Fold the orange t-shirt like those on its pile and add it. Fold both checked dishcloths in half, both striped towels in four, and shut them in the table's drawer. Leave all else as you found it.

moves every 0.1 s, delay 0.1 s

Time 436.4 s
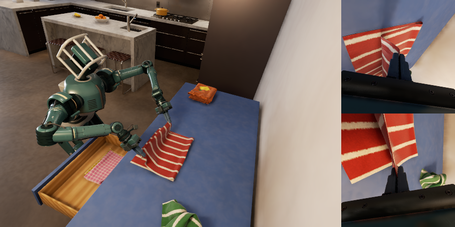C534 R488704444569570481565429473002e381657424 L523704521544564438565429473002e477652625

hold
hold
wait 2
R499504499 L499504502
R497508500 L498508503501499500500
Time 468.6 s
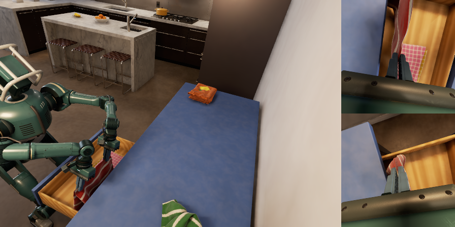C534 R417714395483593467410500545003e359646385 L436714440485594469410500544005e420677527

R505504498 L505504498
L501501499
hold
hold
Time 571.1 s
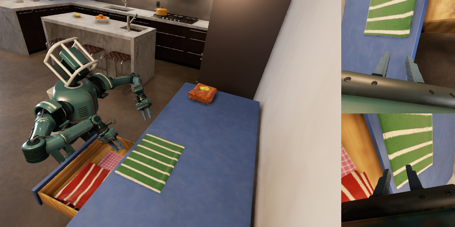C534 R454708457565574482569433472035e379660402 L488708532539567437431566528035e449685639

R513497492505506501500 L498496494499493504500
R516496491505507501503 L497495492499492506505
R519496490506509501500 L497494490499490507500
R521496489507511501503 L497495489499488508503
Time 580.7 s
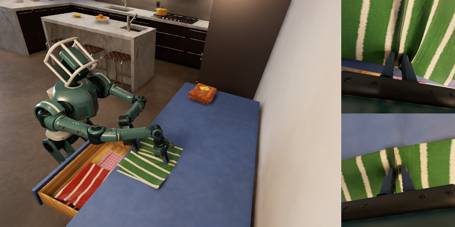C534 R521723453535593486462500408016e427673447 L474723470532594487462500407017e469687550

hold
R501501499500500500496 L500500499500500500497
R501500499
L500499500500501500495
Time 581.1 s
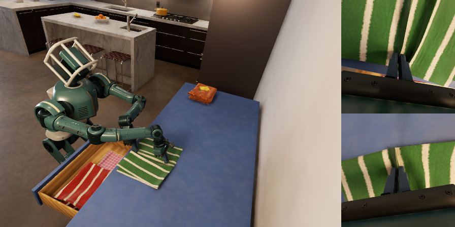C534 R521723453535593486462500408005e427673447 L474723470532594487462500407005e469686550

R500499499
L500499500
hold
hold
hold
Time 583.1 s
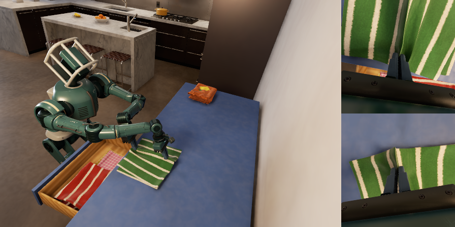C534 R519712452535593486462500408005e426667445 L473716467532594487461500408004e468682547

hold
hold
hold
L500500499500500500510
L499500498500500500518
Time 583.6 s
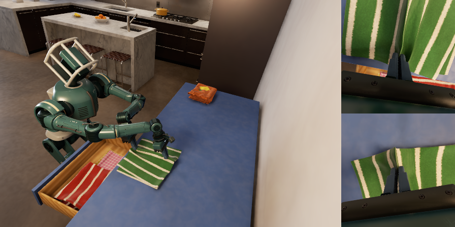C534 R519711452535593486462500408005e426667445 L473715467532594487461500408004e468682546

L499500497
L499500498500499500515
L499500498
L499500497500500500512
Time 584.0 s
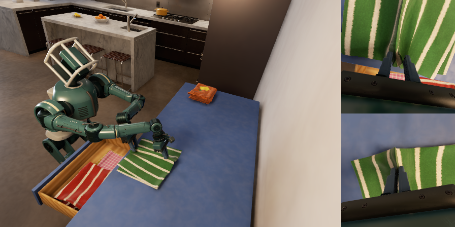C534 R519711452535593486462500408005e426667445 L473715466532594487462500408030e467682545

L499500497
L499500498
L500502498
L500504499
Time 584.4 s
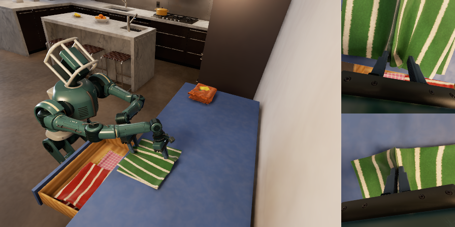C534 R519711452535593486462500408005e426667445 L472715465532594487462500408042e467681544

L500505500
L500505500
L500505499
L500505499
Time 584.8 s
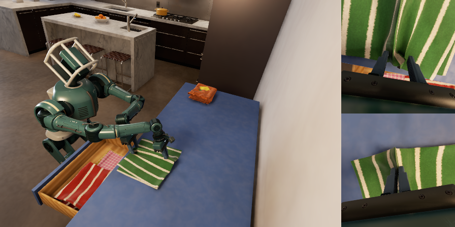C534 R519711452535593486462500408005e426667445 L472717465532594487462500407042e467682544

hold
L500501500
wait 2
L500501501
L501502503
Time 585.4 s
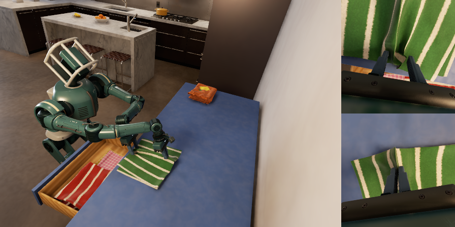C534 R519711452535593486462500408005e426667445 L472718465532594487462500408042e467683544

L501503504
L501503503
hold
hold
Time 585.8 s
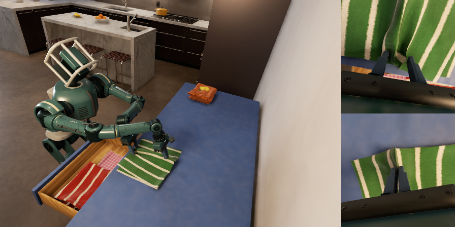C534 R519711452535593486462500408005e426667445 L473719466532594487462500407042e467684546

L500500500500500500490
hold
L500500501
hold
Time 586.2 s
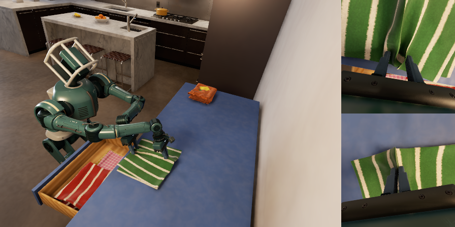C534 R519711452535593486462500408005e426667445 L473720466532594487462500407032e467684546

hold
L500501500500500500490
L500501500500500500490
L500500500
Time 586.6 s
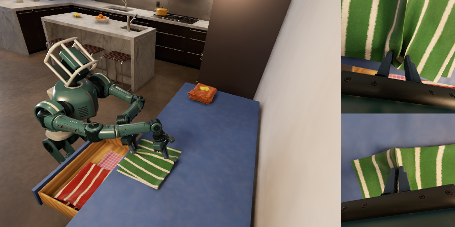C534 R519711452535593486462500408005e426667445 L473720466532594487462500408024e467684546

L500500500500500500503
L500500500500500500493
hold
L500500500500500500490
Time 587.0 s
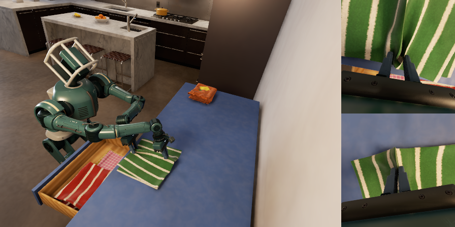C534 R519711452535593486462500408005e426667445 L473720466532594487462500408020e467684546

hold
L500500501500500500494
hold
hold
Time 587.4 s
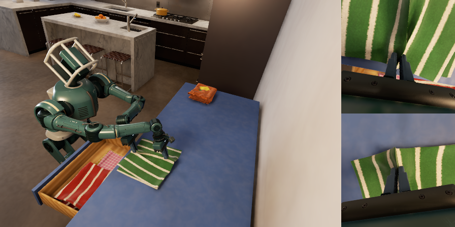C534 R519711452535593486462500408005e426667445 L473720466532594487462500408008e467684546

L501500500
L501500500500500500495
hold
hold
hold
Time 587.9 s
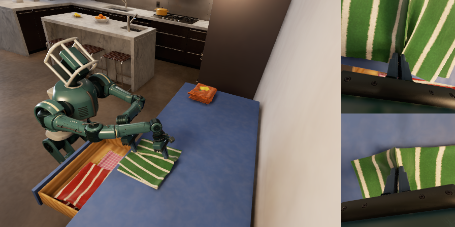C534 R519711452535593486462500408005e426667445 L473720466532594487462500408004e468684546

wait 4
R500497500 L500497501
R499494500 L499494501
R498491500 L499490501
R498490500 L499487500
R499488500 L499485500
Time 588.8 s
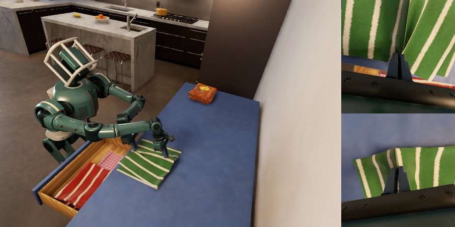C534 R519709452535593486462500408005e426666444 L473717467532594487462500407004e468683546

R499488501 L499485501e501489500
R498487501 L499485501e502485503
R498488500 L499486501e501485500
R498488499 L499486501e501486501
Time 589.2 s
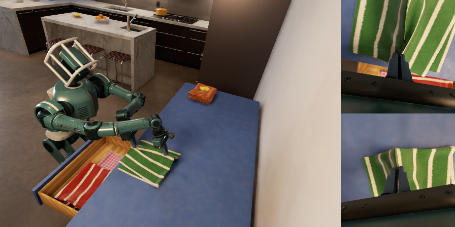C534 R518704452535593486462500408005e426663444 L472711467532594487462500408004e468678546

R498489500 L499487501e500486501
R498491500 L500489501e501486503
R499493500 L500492501e500489502
L499496501e500495500
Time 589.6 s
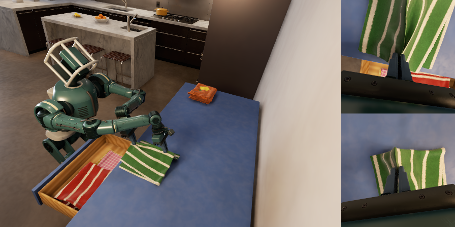C534 R517699452535593486462500408005e425660444 L472705468532594487462500408004e468671547

L500499500e500499501
R500498500
hold
hold
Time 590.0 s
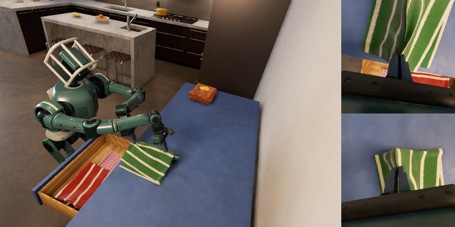C534 R517698452535593486462500408005e425661444 L472704468532594487462500408004e468670547

hold
hold
L500500500500500500514
hold
hold
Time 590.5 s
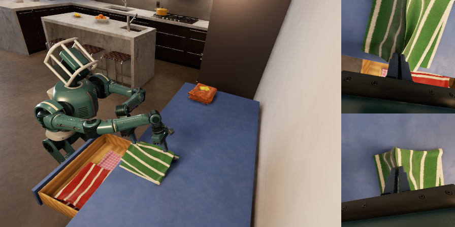C534 R517698452535593486462500408005e425661444 L472704468532594487462500408005e468670547

hold
L500500500500500500517
hold
hold
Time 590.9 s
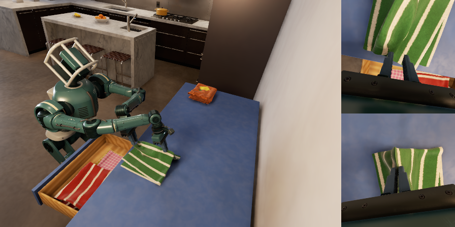C534 R517698452535593486462500408005e425661444 L472704468532594487462500408026e468670547

hold
hold
hold
L499500500
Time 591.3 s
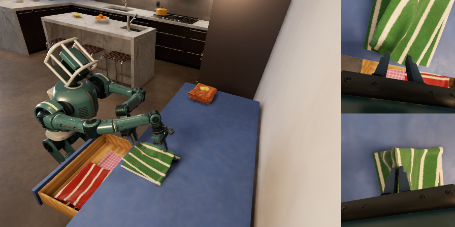C534 R517698452535593486462500408005e425661444 L472704468532594487462500408035e468670547

L493501502499500498500
L484501504498500495500
L479501506498500493500e502497505
L478501506498500493500e501489504
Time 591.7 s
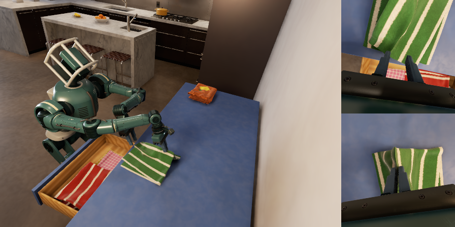C534 R517698452535593486462500408005e425661444 L468704469535592485462500408035e469670547

L479501506497500493500e500489502
L479501506497500493500e499488501
L485500504e498491498
L494500502500500499500e499495499
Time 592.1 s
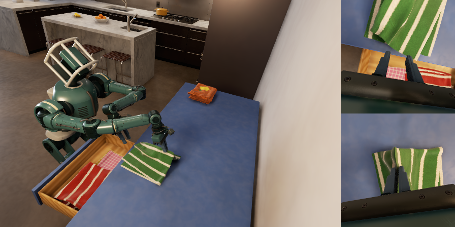C534 R517698452535593486462500408005e425660444 L459705472545587481462500408035e469665548

L499500500500500500500
hold
hold
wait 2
L499503496499500497494
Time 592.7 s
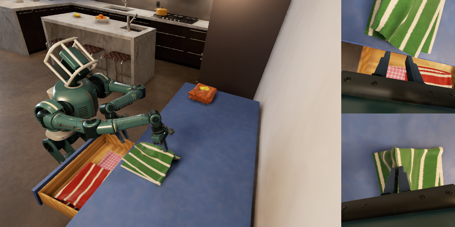C534 R517698452535593486462500408005e425660444 L457705472546587481462500408035e469664548

L498507492498500493483
L498512489497500491500
L498515486496500490484
L500519483497500492500
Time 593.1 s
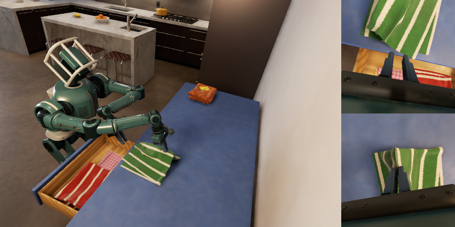C534 R517698452535593486462500408005e425660444 L457708469553582478462500407018e467665545

L503520481498500496491
L505520482
L505517484
L504509491
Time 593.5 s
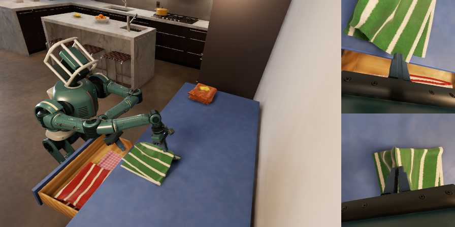C534 R517698452535593486462500408005e425660444 L457716461559577476462500407000e464669539

L501502497
hold
hold
L501501499500506499500
L502502497499512498500
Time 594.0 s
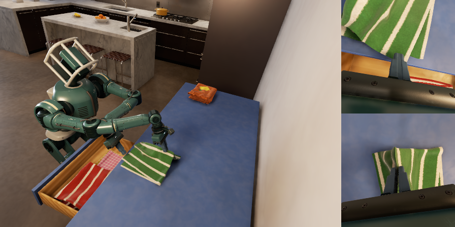C534 R517698452535593486462500408005e425660444 L458719459559577476462500407000e463670537

L502502496498514498500
L501501497499514498500
L501501497499514498500
L501502496499514498500
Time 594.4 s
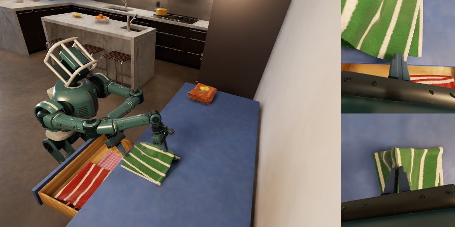C534 R517698452535593486462500408005e425660444 L459719458555575463445500417000e466670542

L501502496499513498500
L501502497498513499500
L501502497498514499500
L501502497499513498500
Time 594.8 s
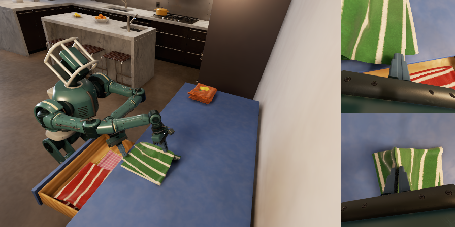C534 R517698452535593486462500408005e425660444 L459720456548572450429500430000e469671548

L500504498500508499500
L500506500
L500507500
L500506500
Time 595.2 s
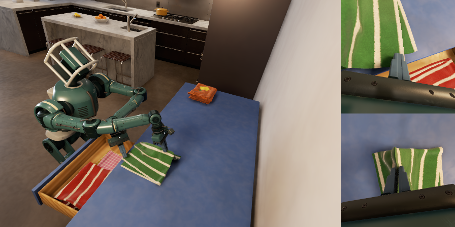C534 R517698452535593486462500408005e425660444 L459722455543571444420500439000e471672552

L500504499
L500503497
L499503493500500500500
L497503490
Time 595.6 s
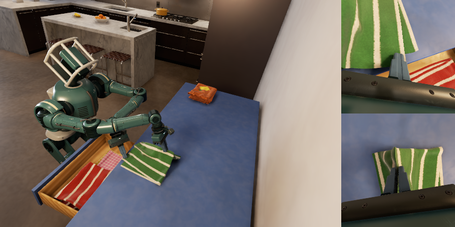C534 R517698452535593486462500408005e425660444 L460723455543571444421500439000e471673551

L496503488
L496503488
L497503488
L497503488e495499490
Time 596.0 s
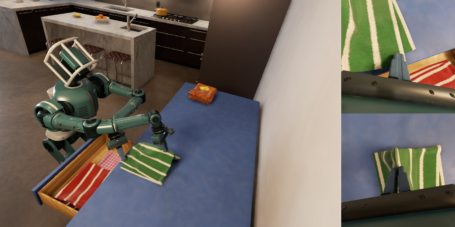C534 R517698452535593486462500408005e425660444 L458723450543570444421500439000e469673547

L499503489
L502502491
L503502492
L503502492
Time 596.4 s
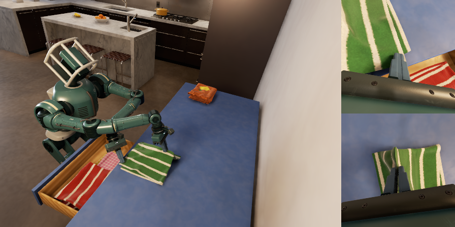C534 R517698452535593486462500408005e425660444 L458723446543570444420500439000e467673543

L502502495
hold
hold
R500504497 L499502494
